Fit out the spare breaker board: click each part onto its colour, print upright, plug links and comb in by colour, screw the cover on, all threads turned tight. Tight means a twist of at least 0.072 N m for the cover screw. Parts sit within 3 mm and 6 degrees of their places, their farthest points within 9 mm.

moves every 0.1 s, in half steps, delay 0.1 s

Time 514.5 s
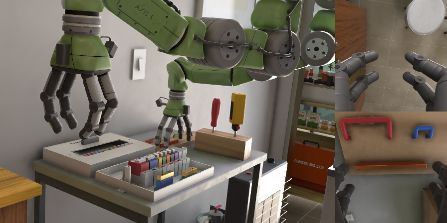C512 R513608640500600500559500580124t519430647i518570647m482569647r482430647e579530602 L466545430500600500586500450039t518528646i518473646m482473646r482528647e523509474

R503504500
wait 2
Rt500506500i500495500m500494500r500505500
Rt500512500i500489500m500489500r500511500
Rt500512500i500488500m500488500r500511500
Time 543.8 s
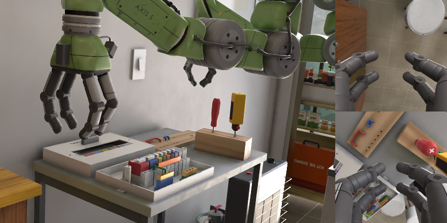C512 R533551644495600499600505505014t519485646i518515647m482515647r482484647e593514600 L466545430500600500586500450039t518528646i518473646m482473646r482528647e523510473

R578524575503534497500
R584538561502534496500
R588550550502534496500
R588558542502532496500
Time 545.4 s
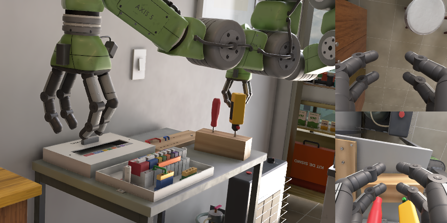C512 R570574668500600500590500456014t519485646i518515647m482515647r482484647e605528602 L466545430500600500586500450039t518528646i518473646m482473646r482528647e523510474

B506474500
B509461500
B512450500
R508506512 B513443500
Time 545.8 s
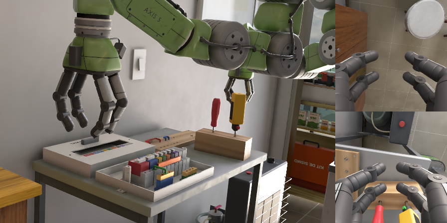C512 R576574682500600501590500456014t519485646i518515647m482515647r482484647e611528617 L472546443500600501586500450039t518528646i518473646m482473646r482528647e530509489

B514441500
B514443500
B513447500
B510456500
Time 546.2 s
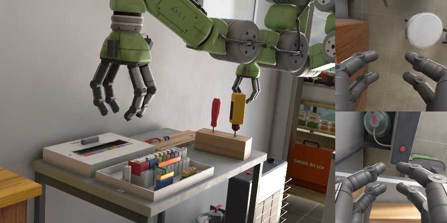C512 R586575707500600500590500456014t519485646i518515647m482515647r482484647e621528639 L482544469500600500586500450039t518528646i518473646m482473646r482528647e539510511

B507467500
B505480500
hold
hold
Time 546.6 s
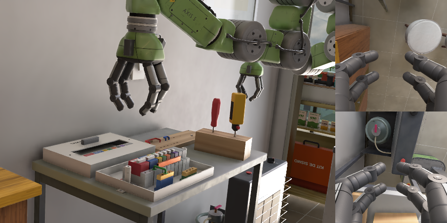C512 R590575716500600500590500456014t519485646i518515647m482515647r482484647e625528649 L487544478500600500586500450039t518528646i518473646m482473646r482528647e543510520

hold
hold
hold
hold
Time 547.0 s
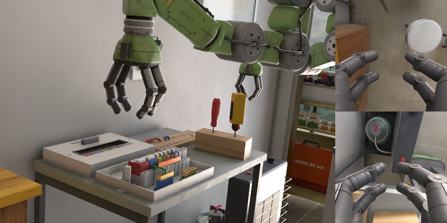C512 R589574714500600500590500456014t519485646i518515647m482515647r482484647e625528648 L485546476501600501587500450039t518528646i518473646m482473646r482528647e543510520

hold
hold
hold
hold
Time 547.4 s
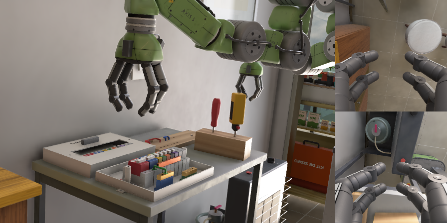C512 R590574716500600500590500456014t519485646i518515647m482515647r482484647e625528649 L486545477500600500586500450039t518528646i518473646m482473646r482528647e543510520

R500500497 L500502497
R503510500e500512500 L503510500e500512500
R504528502e500528500 L504524502e500528500
R504544502e500540500 L504540502e500542500
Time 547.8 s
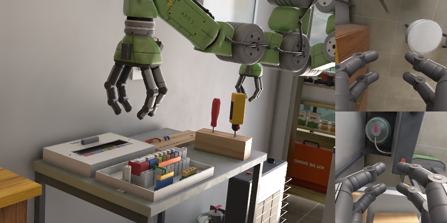C512 R590577715500600500590500456014t519485646i518515647m482515647r482484647e625531649 L486548477500600501586500450039t518528646i518473646m482473646r482528647e543513520

R503552500e500548500 L501550501e500550500
R501552499e500550500 L503550500e500552500
R501548499e500548500 L504548499e500550500
R503544500e500546500 L504546499e500546500
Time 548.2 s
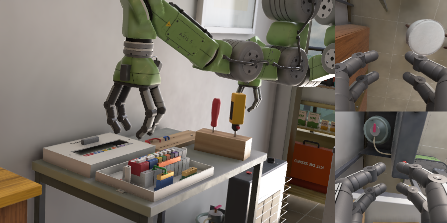C512 R589588715500600500590500456014t519485646i518515647m482515647r482484647e625541648 L486559477500600500586500450039t518528646i518473646m482473646r482528647e543523520

R503542500e500544500 L503544500e500544500
R503534500e499540501 L503534500e500536500
R503520500e499528501 L503518500e497524500
Le497510497
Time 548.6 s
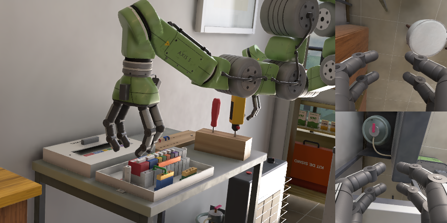C512 R590596715500600500590500456014t519485646i518515647m482515647r482484647e625549648 L486567477500600500587500450039t518528646i518473646m482473646r482528647e543531520

hold
hold
R503502500 L503500500
hold
L501500510500502500500
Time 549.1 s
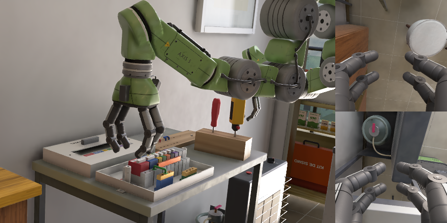C512 R590596715500600500590500456014t519485646i518515647m482515647r482484647e625550649 L486567477500600500586500450039t518528646i518473646m482473646r482528647e543531520

L501502526500506500500
L500504548499514499500
L497508572497520500500
L496512592497526500500
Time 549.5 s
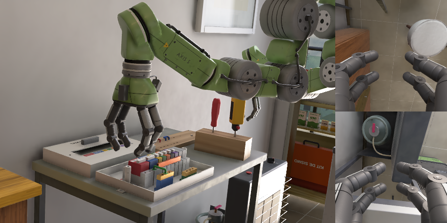C512 R590596715500600500590500456014t519485646i518515647m482515647r482484647e625550649 L485568486501600499581499442039t518528646i518473646m482473646r482528647e545533526

Re500502500 L496516603497528497500e525508552
L494518607497530497500
L495518609497530497500
L495518609499530499500
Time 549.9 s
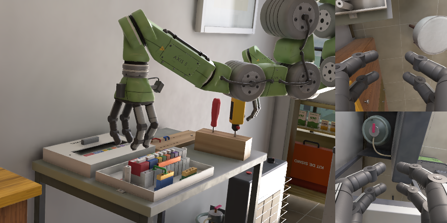C512 R590596715500600500590500456014t519485646i518515647m482515647r482484647e625550649 L483572509502600496567495426039t518528646i518473646m482473646r482528647e550536537

L494518607499530499500
L494518607497530500500
L494518607497530500500
L495518609497530500500
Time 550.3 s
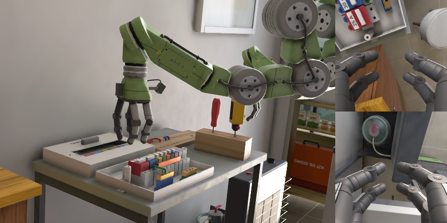C512 R590596715500600500590500456014t519485646i518515647m482515647r482484647e625550649 L482576532501600492549492413039t518528646i518473646m482473646r482528647e553539545

L495518609499530499500
L498518609500530500500
L500518608500530500500
Re500502500 L502516608500530500500e498508528
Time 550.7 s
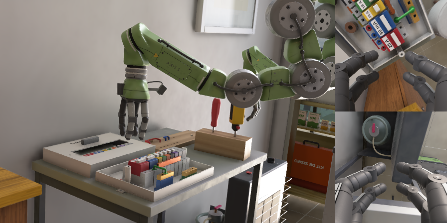C512 R590596715500600500590500456014t519485646i518515647m482515647r482484647e625550649 L481580556500599490528490404039t518528646i518473646m482473646r482528647e553542551

L508516608501528501500e497508530
L514516608501528501500e500510530
L518516607503528500500e498508528
Re500494500 L524514605504526499500e498504528
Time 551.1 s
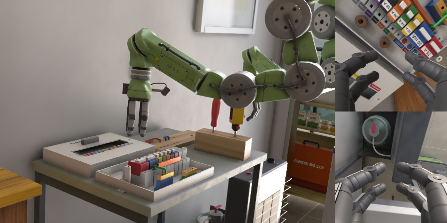C512 R590596715500600500590500456014t519485646i518515647m482515647r482484647e625551649 L483583579497599490507490401039t518528646i518473646m482473646r482528647e553544558

L525514603504526499500e498504531
L528514604506526500500e497504532
L528516604507524499500
L528514604506524497500
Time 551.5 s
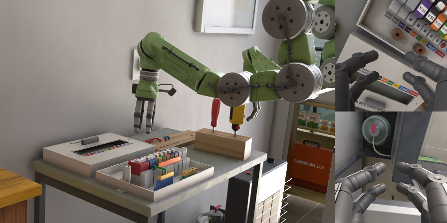C512 R590596715500600500590500456014t519485646i518515647m482515647r482484647e625550648 L489587602497600493488493401039t518528646i518473646m482473646r482528647e552545565

L525514603506526497500
L528514604506526497500
L528514604506526497500
L527514602504526499500
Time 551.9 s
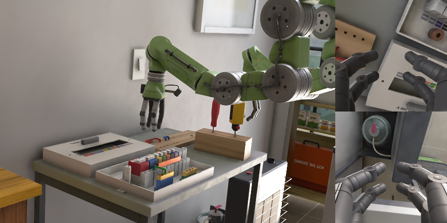C512 R590596715500600500590500456014t519485646i518515647m482515647r482484647e625550648 L494590625498600496470495405039t518528646i518473646m482473646r482528647e549545575

L525514603504526499500
L525514603506524497500
L525516601506524497500
L523522589506522497500
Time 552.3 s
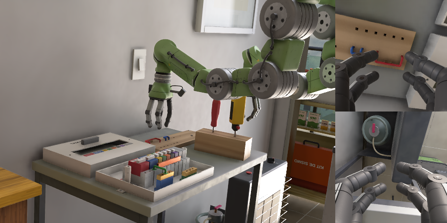C512 R590596715500600500590500456014t519485646i518515647m482515647r482484647e625550648 L500594648499600498452498412039t518528646i518473646m482473646r482528647e547544588

L520530576504520499500
L514536555504514499500
L506534527
L500524506503502500500
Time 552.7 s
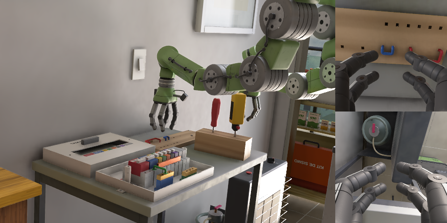C512 R590596716500600500590500456014t519485646i518515647m482515647r482484647e625550648 L503601661500600499444499417039t518528646i518473646m482473646r482528647e546543596

L497512497
L497502497
hold
hold
hold
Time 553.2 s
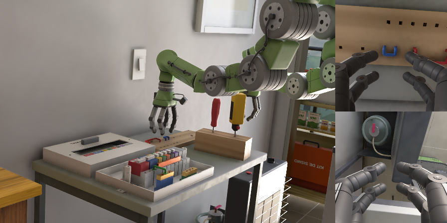C512 R590596715500600500590500456014t519485646i518515647m482515647r482484647e625550648 L503603661500600500443500418039t518528646i518473646m482473646r482528647e546544596

hold
hold
L499500493
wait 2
L500498497
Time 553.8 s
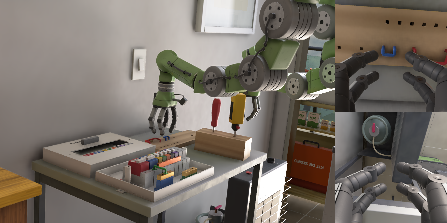C512 R590596715500600500590500456014t519485646i518515647m482515647r482484647e625550648 L503603660500600500443500418039t518528646i518473646m482473646r482528647e546544596

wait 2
L503508500500502500500
L504520502500506500500
L504526502
L504522502
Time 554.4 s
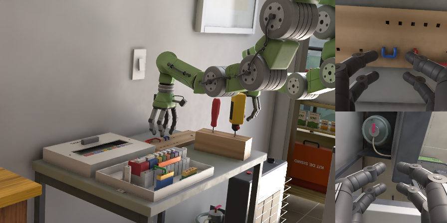C512 R590596715500600500590500456014t519485646i518515647m482515647r482484647e625550648 L503606661500600500441500419039t518528646i518473646m482473646r482528647e546545596

L503514500501502501500
hold
hold
Lt500498500i500502500m500502500r500498500
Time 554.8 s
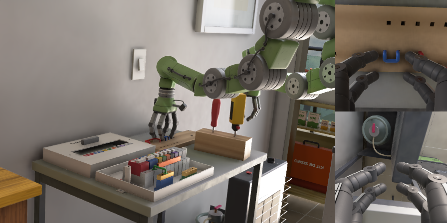C512 R590596715500600500590500456014t519485646i518515647m482515647r482484647e625550648 L504609661500600500440500420038t518528646i518473646m482473646r482528647e546546596

Lt500493500i500507500m500507500r500492500
Lt500488500i500511500m500511500r500488500
Lt500488500i500511500m500511500r500488500
Lt500489500i500511500m500511500r500489500
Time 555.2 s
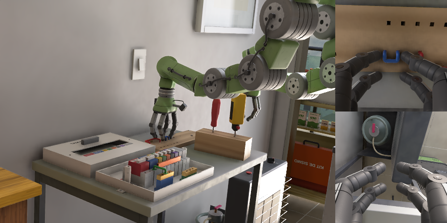C512 R590596715500600500590500456014t519485646i518515647m482515647r482484647e625550648 L504609661500600500440500420022t518519647i518480647m482482646r482518647e546546596

Lt500497498i500506498m500504498r500496498
Lt500493495i500513494m500509495r500491495
Lt500488493i500520490m500513492r500487492
Li500518492m500511495r500489494
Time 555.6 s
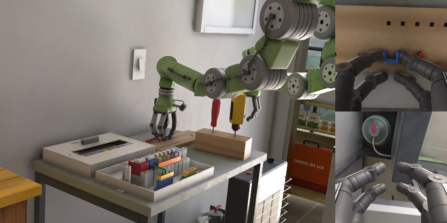C512 R590596715500600500590500456014t519485646i518515647m482515647r482484647e625550648 L504609661500600500440500420020t518518646i518482646m482492642r482508642e546546596

Lt500485495i500519493m500509497r500491497
Lm500507498
hold
L500498497t500486495r500493497
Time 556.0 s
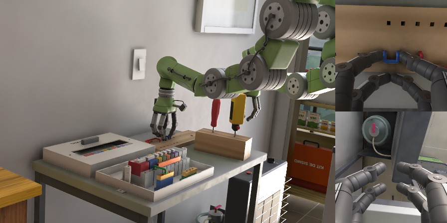C512 R590596715500600500590500456014t519485646i518515647m482515647r482484647e625550648 L504609661500600500440500420019t518517646i518482646m482494642r482506642e546546596

L500496497
L500482497
L500466494
L496458477
L489458451
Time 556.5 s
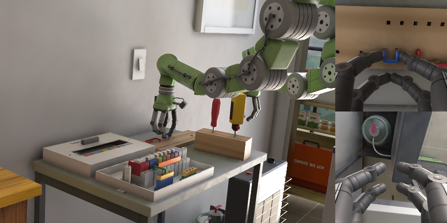C512 R590596716500600500590500456014t519485646i518515647m482515647r482484647e625550648 L503604661499600500440500420019t518517646i518482646m482494642r482506642e546545595

L483468424
L479480404
L474488392499500499500
L471492386
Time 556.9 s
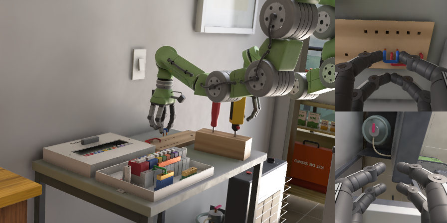C512 R590596715500600500590500456014t519485646i518515647m482515647r482484647e625550648 L499598644499600501440500420019t518517646i518482646m482494642r482506642e548548582

L473492385
L473494385
L473494385
Re499502501 L473494385e514494447
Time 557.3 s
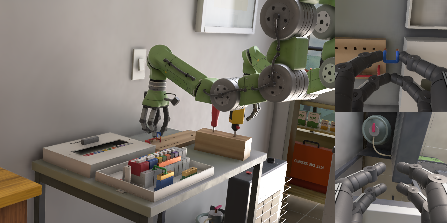C512 R590596715500600500590500456014t519485646i518515647m482515647r482484647e625550648 L493597620500600501440501420019t518517646i518482646m482494642r482506642e551551569

L473492385
L473492385
L473494385
L473492385
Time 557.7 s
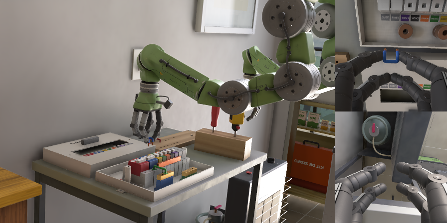C512 R590596715500600500590500456014t519485646i518515647m482515647r482484647e625550649 L488595597500600501440501420019t518517646i518482646m482494642r482506642e554549559

L473494385
L474494387
L476496395
L478502407
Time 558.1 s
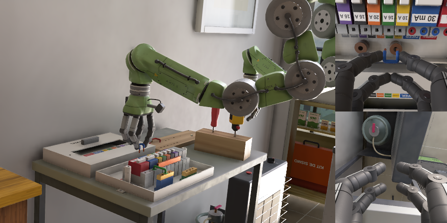C512 R590596715500600500590500456014t519485646i518515647m482515647r482484647e625550649 L482594573500600501440501420019t518517646i518482646m482494642r482506642e554548553

L484510434
L492514461
L498510483
L500504494
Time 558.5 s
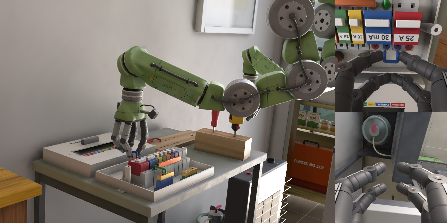C512 R590596715500600500590500456014t519485646i518515647m482515647r482484647e625550649 L479596561500600501440501420019t518517646i518482646m482494642r482506642e553549550

L501500499
hold
hold
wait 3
L503500500
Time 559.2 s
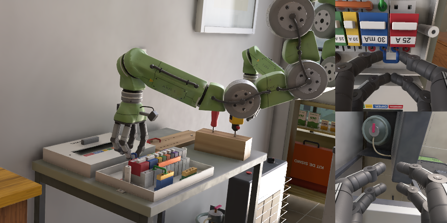C512 R590596715500600500590500456014t519485646i518515647m482515647r482484647e625550649 L479596560500600500440500420019t518517646i518482646m482494642r482506642e553549550

hold
hold
hold
L504500502501500501500
L505500503504502502500
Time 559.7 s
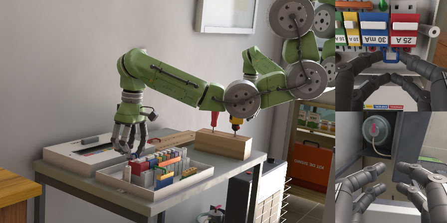C512 R590596715500600500590500456014t519485646i518515647m482515647r482484647e625550649 L479596561499600500440500420019t518517646i518482646m482494642r482506642e554549550

L504502502
hold
L501502499
L501504499
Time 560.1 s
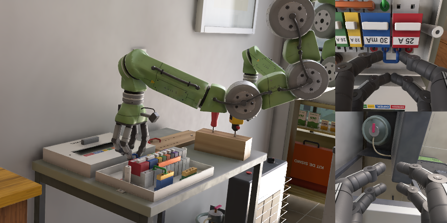C512 R590596715500600500590500456014t519485646i518515647m482515647r482484647e625550649 L479597561499600502440501420019t518517646i518482646m482494642r482506642e555550550

L501506499
L501506499
L501508499
L501508499
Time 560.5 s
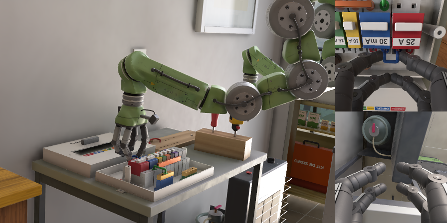C512 R590596715500600500590500456014t519485646i518515647m482515647r482484647e625550649 L479598561499600502440501420019t518517646i518482646m482494642r482506642e555551550

hold
hold
hold
L501504499t500493498i500510497m500504499r500496499
L501506499t500501500i500501500m500501500r500499500
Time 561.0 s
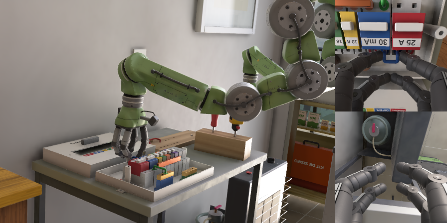C512 R590596715500600500590500456014t519485646i518515647m482515647r482484647e625550649 L479599561499600502440501420019t518517646i518482646m482494642r482506642e555551550

Li500499500m500499500r500501500
Lt500502500i500498500m500498500r500502500
Lt500502500i500498500m500498500r500502500
Lt500503500i500497500m500497500r500503500
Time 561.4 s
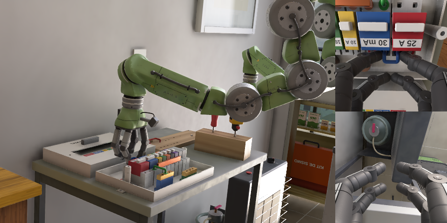C512 R590596715500600500590500456014t519485646i518515647m482515647r482484647e625550649 L479600561499600502440501420024t518519646i518480646m482492643r482508643e555551550

Lt500505500i500495500m500490502r500511502
Lt500503500i500497500m500488503r500513503
Lt500502500m500488503r500512503
Lm500492502
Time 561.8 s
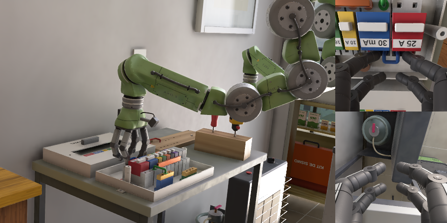C512 R590596715500600500590500456014t519485646i518515647m482515647r482484647e625550649 L479600561499600502440501420031t518524646i518476646m482481645r482519646e555551550

Lr500504501
hold
Lm500498500r500502500
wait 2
L503490500
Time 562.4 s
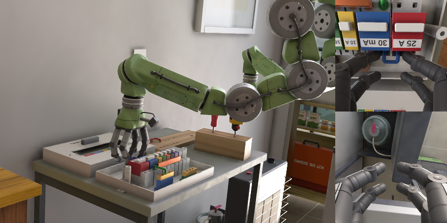C512 R590596715500600500590500456014t519485646i518515647m482515647r482484647e625550649 L479600561499600502440501420032t518524646i518476646m482476646r482524646e555551550

L503480500
L503478500
L501482499
L501488499
